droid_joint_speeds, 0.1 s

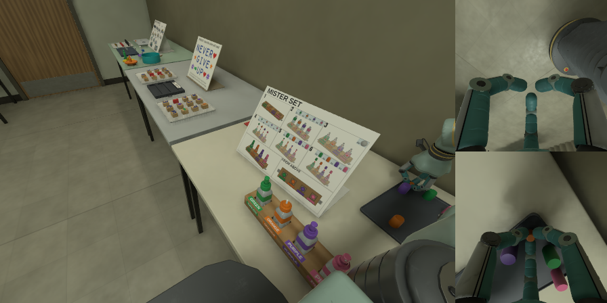R joints 99 96 -124 40 -96 78 -97, 159 -859 26, 3 -13 -99, -95 -31 1, 9, tips 0 -13 145, 11 5 145, -11 6 145. L joints 95 59 -77 122 -126 130 -84, 398 286 206, 0 1 -100, -19 -98 -1, 15, tips 0 16 132, 14 -8 132, -14 -8 132. Torso joints 283. Base. Camera 96 -46 569, 66 -40 -64, -52 -86 0

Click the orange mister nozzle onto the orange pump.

[-0.25, 0.22, 1.35, 0.36, -1.21, 0.88, -0.30, 1.00, 0.000, 0.000, 0.000, 0.000, 0.000, 0.000, 0.000, 0.000, 0.000, 0.00, 0.00, 0.00, 0.00, 0.00, 0.00, 0.00, 0.89, 0.000, 0.000, 0.000, 0.000, 0.000, 0.000, 0.000, 0.000, 0.000, 0.000, 0.000, 0.000, 0.00]
